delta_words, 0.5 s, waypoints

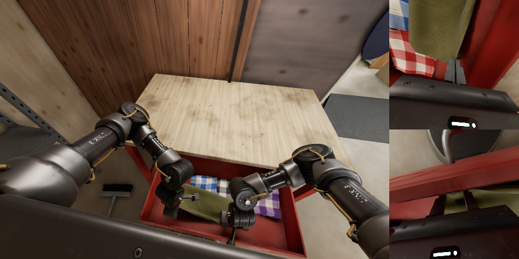R 156 773 90, 0 100 -3, -98 0 18, 40. L -81 712 151, 0 100 0, -18 0 -98, 1. Base. Camera 1457, 0 77 64, 100 0 0

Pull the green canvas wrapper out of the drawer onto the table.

R left 4 down 2 away 2 tipaway 0 close 14 L tipaway 0 close 1 B500500500
